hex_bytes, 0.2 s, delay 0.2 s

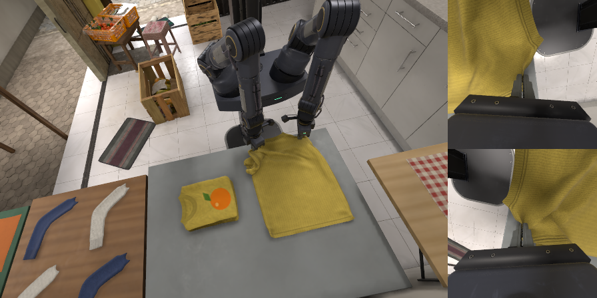R 22 889 536, 0 100 0, 50 0 -87, 2. L 248 889 583, 0 100 0, 10 0 99, 2. Base. Camera 911, -12 85 52, 99 14 0

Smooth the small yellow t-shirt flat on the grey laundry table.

7FE800808800800800FF27FD801809800800800FFF800800800
